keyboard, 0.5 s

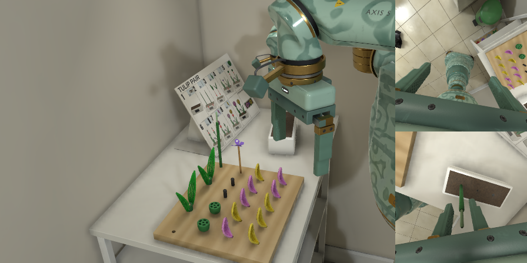R 240 601 1349, 3 100 1, -25 0 97, 30. L 127 346 563, 0 100 0, -34 0 94, 110. Base. Camera 817, -5 47 88, 100 10 0

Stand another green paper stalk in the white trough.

R> a62 r66 s35 q5
